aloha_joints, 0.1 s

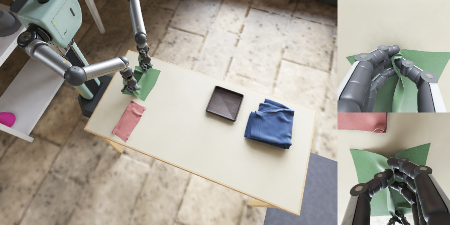R joints 93 21 -117 90 -64 3 -21, 539 -119 65, 0 -1 -100, -100 1 0, 0, tips 0 -10 144, 23 -1 144, 0 8 148, -23 -3 144. L joints 86 19 -115 84 -63 0 -25, 543 107 22, -1 -1 -100, 100 0 -1, 0, tips 0 10 144, 23 0 144, 0 -7 147, -23 2 145. Torso joints 819. Base. Camera 1089 -707 1443, -16 34 -93, 93 36 -3
[1.507, 0.338, -2.003, 1.457, -1.108, -0.006, -0.442, 0.00, 0.000, 0.010, 0.144, 0.023, 0.000, 0.144, 0.000, -0.007, 0.147, -0.023, 0.002, 0.145, 1.629, 0.374, -2.046, 1.570, -1.122, 0.052, -0.368, 0.00, 0.000, -0.010, 0.144, 0.023, -0.001, 0.144, 0.000, 0.008, 0.148, -0.023, -0.003, 0.144, 0.819, 0.000, 0.000, 0.000]

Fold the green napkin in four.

[1.540, 0.359, -1.984, 1.499, -1.140, 0.004, -0.425, 0.00, 0.000, 0.000, 0.139, 0.023, 0.002, 0.144, 0.000, 0.002, 0.144, -0.023, 0.005, 0.144, 1.640, 0.378, -2.039, 1.580, -1.132, 0.058, -0.364, 0.00, 0.000, -0.001, 0.141, 0.023, -0.001, 0.144, 0.000, -0.002, 0.144, -0.023, -0.004, 0.144, 0.819, 0.000, 0.000, 0.000]
